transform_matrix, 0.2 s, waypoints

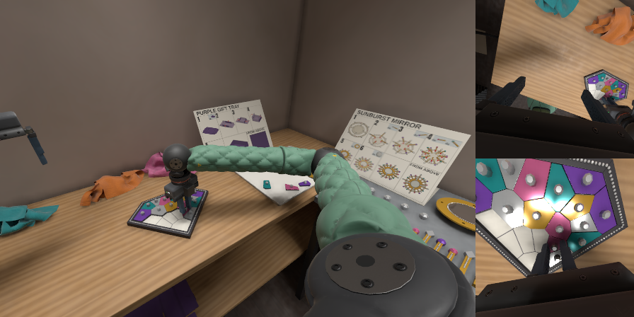R 642 -358 29, 0 0 -100, 15 -99 0, 21. L 788 -9 295, 0 0 -100, 0 -100 0, 110. Base. Camera 124 -70 552, 59 -64 -49, -74 -68 1
right matrix: 0.988 0.153 -0.002 0.642 0.153 -0.988 0.000 -0.358 -0.002 -0.001 -1.000 0.029; gripper: 0.021
left matrix: 1.000 0.000 -0.002 0.788 0.000 -1.000 0.002 -0.009 -0.002 -0.002 -1.000 0.295; gripper: 0.110
base: 0.000 0.000 0.000

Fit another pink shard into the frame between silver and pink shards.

right matrix: 0.988 0.154 -0.001 0.642 0.154 -0.988 0.001 -0.358 -0.001 -0.001 -1.000 0.028; gripper: 0.025
left matrix: 1.000 0.000 -0.003 0.788 0.000 -1.000 0.003 -0.009 -0.003 -0.003 -1.000 0.295
